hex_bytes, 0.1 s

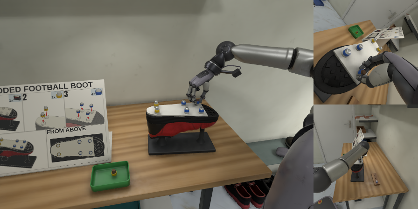R 155 326 652, 1 100 0, -97 1 -24, 10, tips 13 29 104, 20 50 105, 5 52 105, -8 36 47. Base. Camera 510, 0 47 89, 100 0 0

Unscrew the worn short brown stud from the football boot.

7FE7FA7FF7EB80E58CFFF800800800800800800800800800800800800800800800
